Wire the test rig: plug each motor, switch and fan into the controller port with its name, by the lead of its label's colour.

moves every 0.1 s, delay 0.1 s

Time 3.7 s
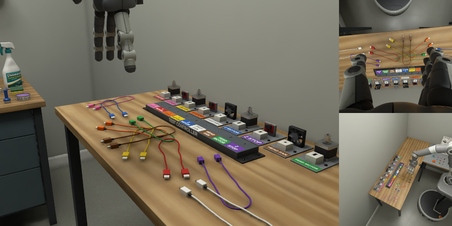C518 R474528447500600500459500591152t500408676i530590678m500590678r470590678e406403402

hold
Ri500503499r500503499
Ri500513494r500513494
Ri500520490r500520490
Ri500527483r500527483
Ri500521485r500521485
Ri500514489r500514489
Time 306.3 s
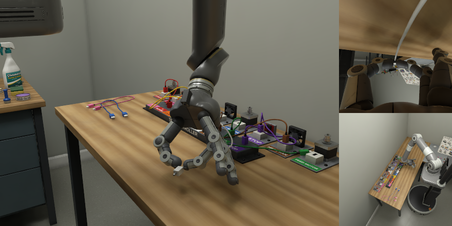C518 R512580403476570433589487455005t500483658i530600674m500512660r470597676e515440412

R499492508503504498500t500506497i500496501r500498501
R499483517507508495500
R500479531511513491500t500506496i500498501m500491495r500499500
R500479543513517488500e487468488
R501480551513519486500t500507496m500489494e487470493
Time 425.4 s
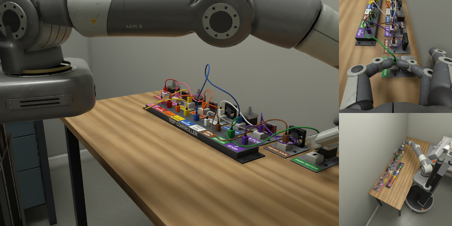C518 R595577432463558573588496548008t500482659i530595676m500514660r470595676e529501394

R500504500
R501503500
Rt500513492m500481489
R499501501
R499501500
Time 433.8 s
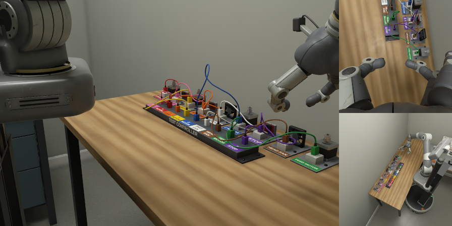C518 R571549413483587546592498538050t500462659i530624657m500535662r470622659e498439388

done
